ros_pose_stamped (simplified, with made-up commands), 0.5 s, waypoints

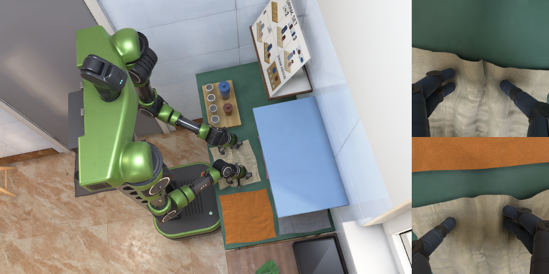R 372 -92 16, -1 1 -100, -100 3 1, 70, tips 0 -45 145, 12 41 146, -12 42 146. L 363 84 16, -1 -1 -100, 100 8 -1, 65, tips 0 38 145, 12 -44 146, -12 -45 146. Base. Camera 350 -612 1825, -6 40 -91, 98 -16 -13
right_pose: {position: {x: 0.3719, y: -0.0920, z: 0.0162}, orientation: {x: 0.695, y: -0.719, z: -0.005, w: 0.002}}
right_gripper: {position: 0.0695}
right_thumb: {thumb_x: 0.0000, thumb_y: -0.0453, thumb_z: 0.1451}
right_index: {index_x: 0.0115, index_y: 0.0405, index_z: 0.1461}
right_middle: {middle_x: -0.0115, middle_y: 0.0421, middle_z: 0.1462}
left_pose: {position: {x: 0.3628, y: 0.0843, z: 0.0164}, orientation: {x: -0.677, y: -0.736, z: 0.005, w: 0.002}}
left_gripper: {position: 0.0652}
left_thumb: {thumb_x: 0.0000, thumb_y: 0.0378, thumb_z: 0.1448}
left_index: {index_x: 0.0115, index_y: -0.0445, index_z: 0.1463}
left_middle: {middle_x: -0.0115, middle_y: -0.0445, middle_z: 0.1464}
base: {forward: 0.0000, left: 0.0000, turn_left: 0.000}

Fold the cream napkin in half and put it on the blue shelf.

right_pose: {position: {x: 0.3712, y: -0.0931, z: 0.0120}, orientation: {x: 0.695, y: -0.719, z: -0.006, w: 0.004}}
right_gripper: {position: 0.0389}
right_thumb: {thumb_x: 0.0000, thumb_y: -0.0235, thumb_z: 0.1419}
right_index: {index_x: 0.0115, index_y: 0.0249, index_z: 0.1444}
right_middle: {middle_x: -0.0115, middle_y: 0.0259, middle_z: 0.1444}
left_pose: {position: {x: 0.3634, y: 0.0856, z: 0.0124}, orientation: {x: -0.676, y: -0.737, z: 0.009, w: 0.006}}
left_gripper: {position: 0.0471}
left_thumb: {thumb_x: 0.0000, thumb_y: 0.0240, thumb_z: 0.1424}
left_index: {index_x: 0.0115, index_y: -0.0333, index_z: 0.1457}
left_middle: {middle_x: -0.0115, middle_y: -0.0333, middle_z: 0.1458}
base: {forward: 0.0002, left: 0.0000, turn_left: 0.000}
